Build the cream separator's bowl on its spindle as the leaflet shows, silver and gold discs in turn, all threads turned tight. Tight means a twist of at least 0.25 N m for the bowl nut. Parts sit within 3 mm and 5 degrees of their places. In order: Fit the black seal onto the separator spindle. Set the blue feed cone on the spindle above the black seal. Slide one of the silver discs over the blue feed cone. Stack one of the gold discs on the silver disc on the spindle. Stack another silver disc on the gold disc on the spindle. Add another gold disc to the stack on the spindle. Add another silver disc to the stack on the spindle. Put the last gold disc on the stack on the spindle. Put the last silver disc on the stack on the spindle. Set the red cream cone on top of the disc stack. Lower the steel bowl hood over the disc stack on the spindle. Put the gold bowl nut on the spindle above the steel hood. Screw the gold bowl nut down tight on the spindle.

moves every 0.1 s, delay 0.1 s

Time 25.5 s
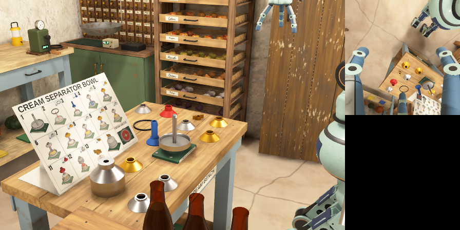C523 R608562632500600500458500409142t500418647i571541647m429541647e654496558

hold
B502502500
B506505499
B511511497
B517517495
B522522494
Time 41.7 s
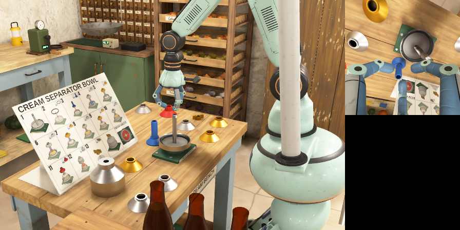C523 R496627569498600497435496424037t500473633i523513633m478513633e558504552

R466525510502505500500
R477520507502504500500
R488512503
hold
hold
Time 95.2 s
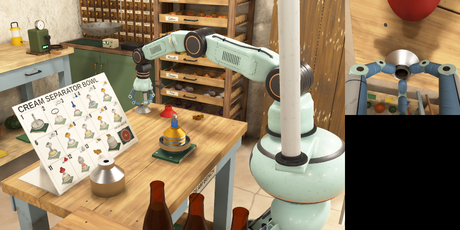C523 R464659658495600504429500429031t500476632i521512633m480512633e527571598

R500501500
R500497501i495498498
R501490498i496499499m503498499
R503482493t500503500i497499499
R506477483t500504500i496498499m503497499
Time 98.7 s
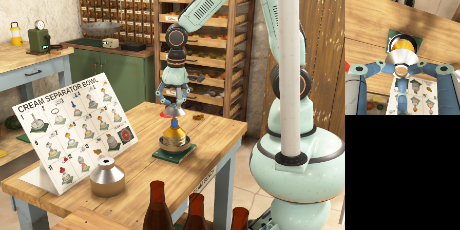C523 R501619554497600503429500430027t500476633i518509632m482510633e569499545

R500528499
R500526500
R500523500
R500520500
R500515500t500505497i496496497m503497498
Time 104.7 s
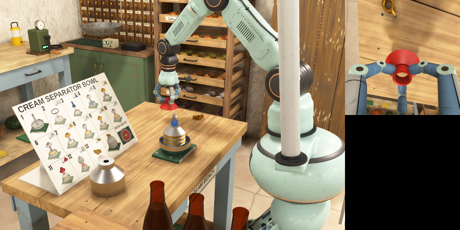C523 R495643629499600501429500429028t500478632i519510631m481511631e544525581

R503478448
R504478449
R504477449
R503478449
R503478449
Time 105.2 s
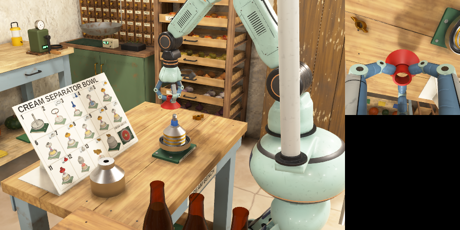C523 R497630601499600501429500429028t500478632i519510631m481511631e552510564

R503478449
R503478448
R504480448
R503485448m510493494
R503490450
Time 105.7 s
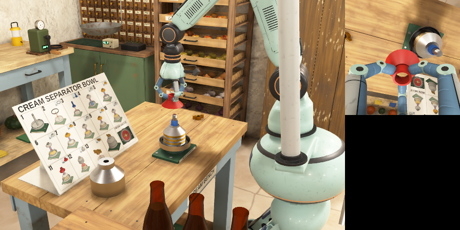C523 R500619573499600501429501429028t500478632i519510631m481511631e564502550

R503496459
R502499469
R500500484
R499500495
hold
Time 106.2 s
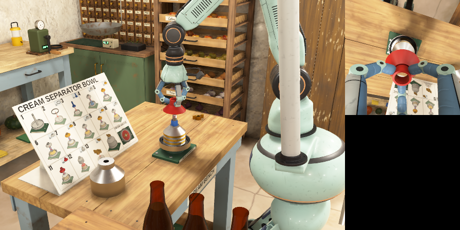C523 R501616554500600501429501429028t500477632i519510631m480510631e569499545

hold
R500510500
R501521500
R501531501
R500535501
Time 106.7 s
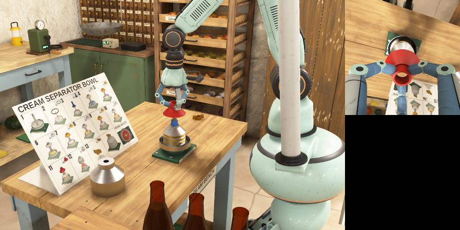C523 R501621554500600500429500429028t500477632i519510631m480510631e566500545

R500531500
R500525499t500506497i492495496m508495496
R500515499t500502499i497498499m503498499
R500507500t500499500i501500500m499500500
Rt500497500i503502500m497502500
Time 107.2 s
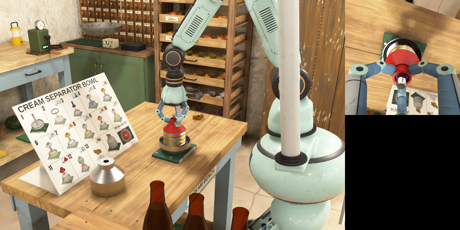C523 R501635554500600501429500429028t500477632i519510632m480510632e555505547

R501501500t500495500i504503499m496502499
Rt500493501i506504500m495504500
Rt500496501
Ri503502501m498502501
R500495500t500495504i508505507m493505507
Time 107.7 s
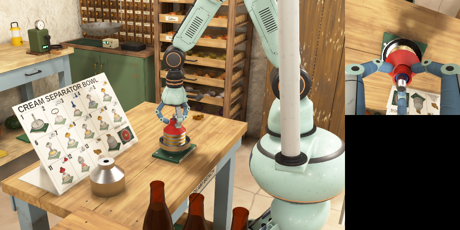C523 R501636554500600501429500429042t500470633i525514632m475514632e555505547

R500486500t500493506
R499477499
R497471497
R491474491t500498502
R483484482t500499500
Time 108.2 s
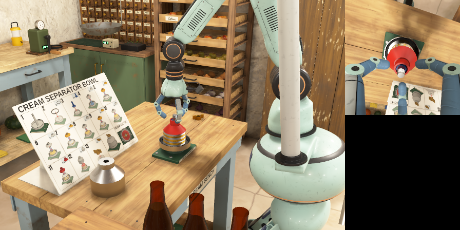C523 R501627553500600501429500429058t500464639i532518639m468518639e561502546

R475496474
R469504468
R466507464
R466508463
R466508463
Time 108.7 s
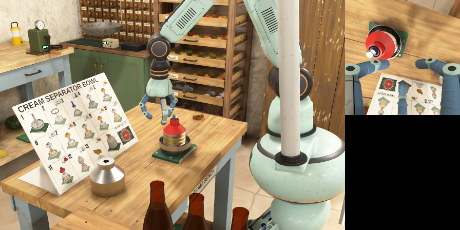C523 R487624539500600501429501429059t500463639i533518639m468518639e553505542

R466508464
R466508463
R466508463
R466509463
R466509464
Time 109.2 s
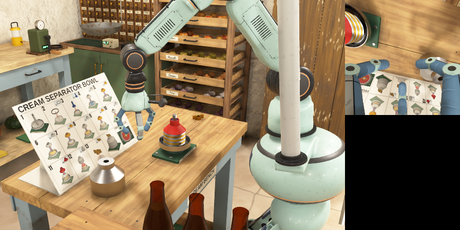C523 R469629519500600501429501429059t500463639i533518639m468518639e537515534

R466508464499500501500
R467507465
R472506469
R479505476
R487503485
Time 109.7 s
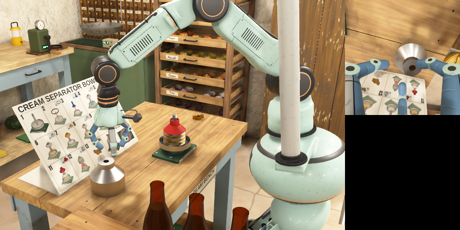C523 R451633500500600500429501429059t500463639i533518639m468518639e524529523

hold
R499501500
hold
R500500500
R500503500
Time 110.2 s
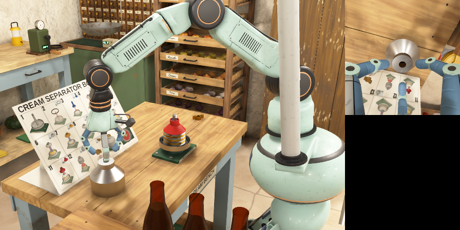C523 R448634496500600500429500429059t500463639i533518639m468518639e522532521

R501509500
R501514499
R500518499
R500519499t500504497i495498494m504498494
R500515500t500505494
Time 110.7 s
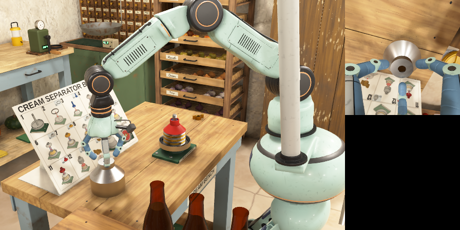C523 R448639496500600500429500429059t500463639i533518639m468518639e520534521

R501509501i496498495m504498495
Rt500502497i496498498m504498498
R500501500i496497500m504498500
Rt500501500i496497500m500500499
Rt500502502i496498498m504497498
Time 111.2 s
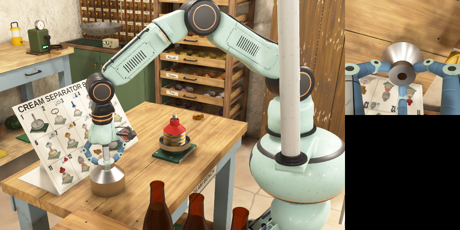C523 R448644496500600500429500429047t500468633i526515633m473516633e519536520

Rt500508500i488494493m513493493
Rt500515496i481490488m520488488
Rt500516493i480489486m522488486
Ri481489487m520488487
R500498500
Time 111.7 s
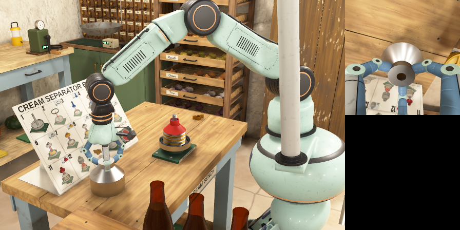C523 R448644496500600500429500429042t500470635i524514632m475515632e519536520

R500494500
R501487501i481489488
R503479503
R509472510
R518469520
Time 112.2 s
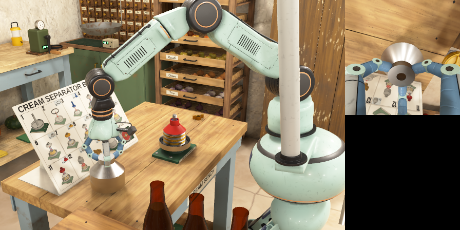C523 R449639496500600500429500429042t500469635i524514632m474515632e521533521

R526470528
R530472532
R532472535
R532473535t500516492i482489488
R532472535
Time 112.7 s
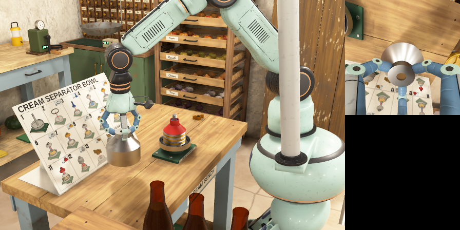C523 R462624511499600500429499429042t500469635i524514632m474515632e535517530

R532473534
R532472535
R532473536
R533475537
R533479536
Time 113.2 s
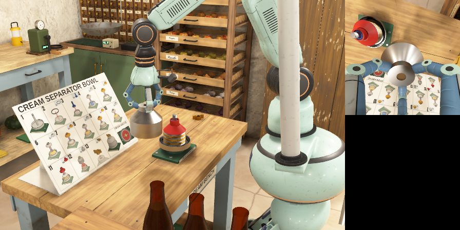C523 R480609530499600500429499429042t500470635i524514632m474515632e556504540

R533484537
R535491539
R531497534
R523500525t500517491i482489489m520488488
R514500516
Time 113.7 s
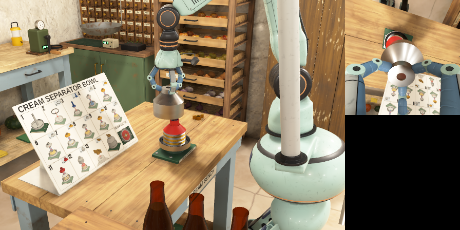C523 R498602550499600499429499429042t500470635i524514632m474515632e574498543

R506500507
hold
hold
hold
R499508499501501499500
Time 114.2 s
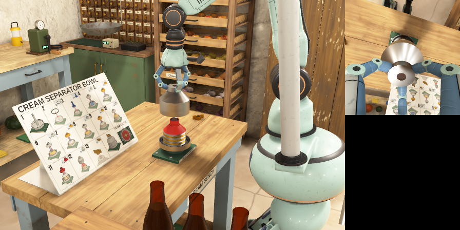C523 R501603554499600500429500429042t500470634i524514632m474515632e577497543

R499519499
R499528499501500499500
R500533500
R500537500
R500538499
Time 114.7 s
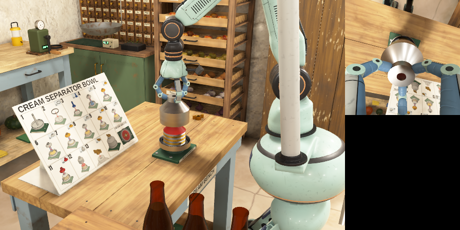C523 R501614554501600501429502430042t500470634i524514632m474515632e570499544

R500529499t500517490i483489490m520489489
R501521500
R500516501
R500514500
R500511499
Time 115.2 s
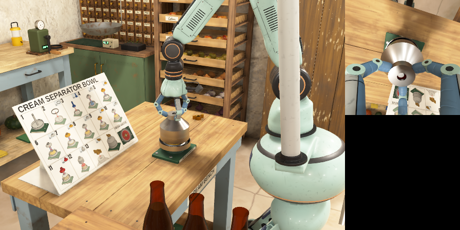C523 R501629554501600501429502430042t500470634i524514632m475515632e559503546

R500509499t500512496i486492493m515490493
Rt500505498i495497498m506497498
Rt500499500i501501500m499501500
Rt500497499i503502500m498502501
R500501500t500495502i504503503m496502504
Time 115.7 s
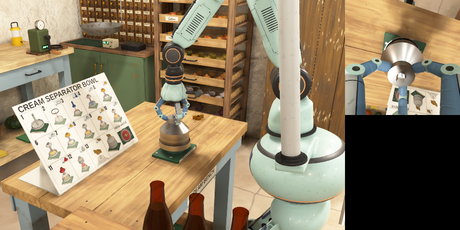C523 R501633554501600501429501430044t500468634i525514632m475516632e557504547

Rt500493505i508505508m492504509
Rt500496505i506504507m494502507
Rt500499502m497501503
Rm500499499
hold
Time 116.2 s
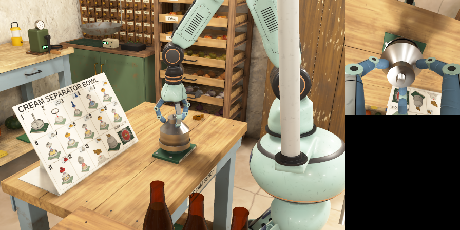C523 R501633554501600501429502430060t500462639i533519639m467520640e557504547

Ri499500499
Rt500500501
hold
hold
R500490500500499500500
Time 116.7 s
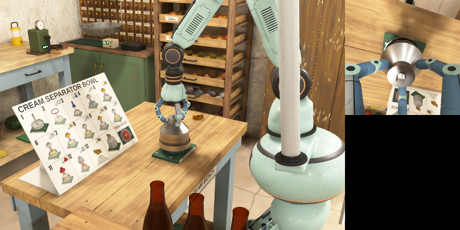C523 R501633554501600501429502430059t500463639i532519639m467519639e557504547

R500481501
R503478507500499500500
R506482515t500502498i496497494m505497494
R509494526500499500500t500505494
R513507536500498500500i496497495
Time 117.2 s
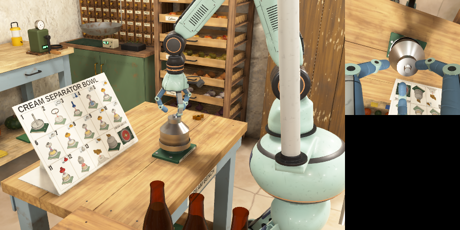C523 R503624558501600501430501429054t500464638i530517636m470517636e563501546

R515515542500498500500i496498498m504498498
R516518545500498500500t500501498i496498499
R517519546500498500500t500501499
R517518547500498500500t500502499
R516518546501498500500t500503500
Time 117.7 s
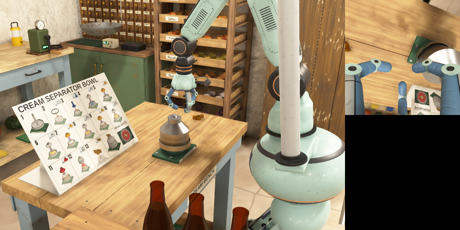C523 R511633582500600500433500426043t500468633i524514632m475515633e561503554

R517519546501498500500t500499501
R517519545501498500500t500501500i496497498m505497498
R517519547500498499500t500502500i500500501m501499500
R516518546500498500500
R516518546501498500500i502501501m498501501
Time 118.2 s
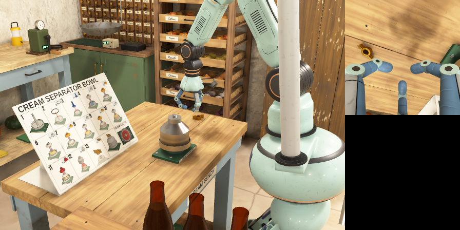C523 R520643607500600499436500423038t500471633i523513632m477513632e556510568

R516518545501498500500
R515517543
R512514534501499500500
R509510524501499500500
R505505512
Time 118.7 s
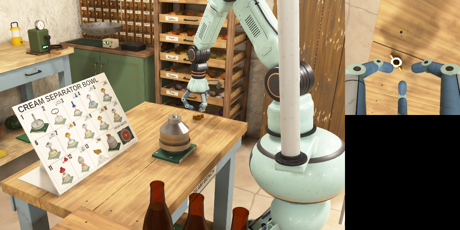C523 R528652629500600499438499422040t500472633i524514633m476514633e555519584

R501501504
hold
hold
R500507500500501500500
R500515500500502500500
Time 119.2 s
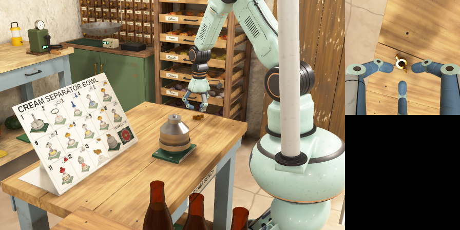C523 R528652631500600500438500422040t500472633i524514633m476514633e555520586

R499521501500502500500
R499522501t500506500i496498500m504498500
R500520500500501500500
R500514500i496498500m505497500
R500508499t500503500i496497500m505497500
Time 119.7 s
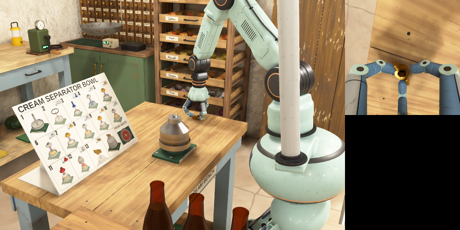C523 R528663631500600500436500423032t500477633i521512633m479512633e552526591

Rt500503500i496497500m504497500
Ri496498500m505497500
Rt500503500i498499500m505498500
Rt500501498i497498498m503499498
Rt500504496i492495494m507496494
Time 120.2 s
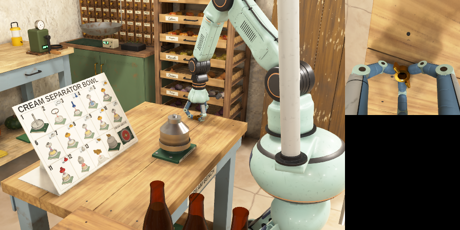C523 R528664631500600500436500423024t500480634i518510633m484509634e551528592

Rt500508494i487493491m512493491
Rt500509495i486493491m512493491
R500498500i487493492
R500490500
R499481498
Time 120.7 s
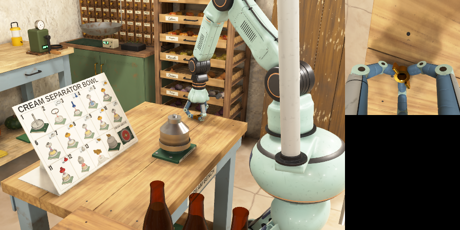C523 R528664631500600500436500423022t500480632i517509632m484508632e551527592

R497475489500501500500i488493492
R493471479
R488473469500501500500
R486477461500502500500
R484478456
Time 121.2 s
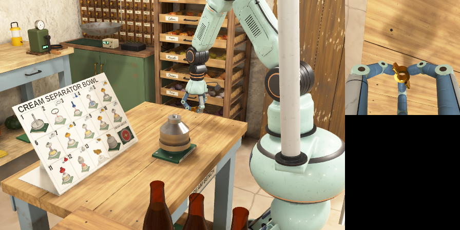C523 R524650620500600500435500424022t500480632i517509632m484508632e554518581

R484478456
R485479457499501500500
R485479457499502500500
R484479457
R484478456499502500500
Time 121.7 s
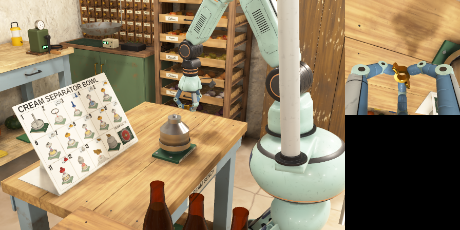C523 R516638596500600500432500426022t500480632i517509632m484508632e557508564

R484478456
R484479456499501500500
R484479456499501500500
R484480456499502500500
R483484455
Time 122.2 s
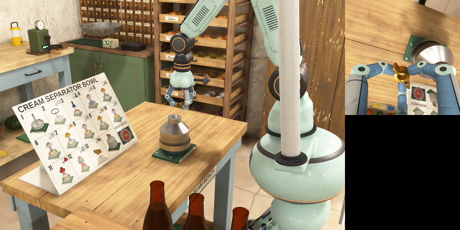C523 R508627573500600500431500428022t500480632i517509632m484508632e564502551

R483489457500501500500
R487495465
R491499475
R495500487
hold
